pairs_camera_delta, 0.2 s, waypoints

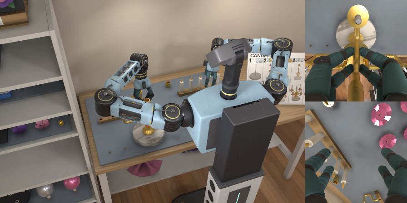R 318 -125 1753, -7 72 69, -12 68 -73, 88, tips 19 -52 131, 19 52 132, -19 51 131, -19 -52 132. L -42 -2 1589, 10 87 48, 95 -23 21, 5, tips 18 11 130, 19 -10 130, -19 -10 130, -19 11 130. Base. Camera 1285, -3 -73 -68

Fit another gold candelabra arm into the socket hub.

R: position x=+0 y=+0 z=+0 grip=+1 thumb thumb_x=+0 thumb_y=+0 thumb_z=+0 index index_x=+0 index_y=+1 index_z=+0 middle middle_x=+0 middle_y=+0 middle_z=+0 ring ring_x=+0 ring_y=+0 ring_z=+0 | L: position x=+1 y=+5 z=+4 rotation rx=+0.0 ry=-0.1 rz=+0.0 grip=-5 thumb thumb_x=+0 thumb_y=-13 thumb_z=-6 index index_x=+0 index_y=+21 index_z=-12 middle middle_x=+0 middle_y=+22 middle_z=-12 ring ring_x=+0 ring_y=-22 ring_z=-12 | base forward=+0 left=+0 turn_left=+0.0
